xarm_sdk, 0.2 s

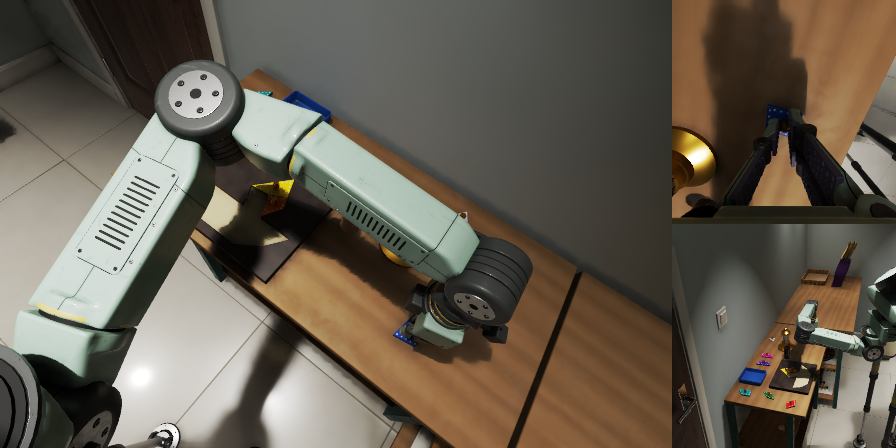R 463 -398 30, 0 0 -100, -98 18 0, 11. Base. Camera 304 -237 603, 48 2 -88, 23 -97 10
arm.set_servo_cartesian([462.7, -398.1, 29.8, -179.9, -0.3, -100.3])
arm.set_gripper_position(74)
base.move(0.0, 0.0, 0.0)

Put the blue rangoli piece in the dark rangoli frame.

arm.set_servo_cartesian([462.7, -398.1, 31.9, -179.9, -0.2, -100.3])
arm.set_gripper_position(43)
base.move(0.0, 0.1, 0.0)
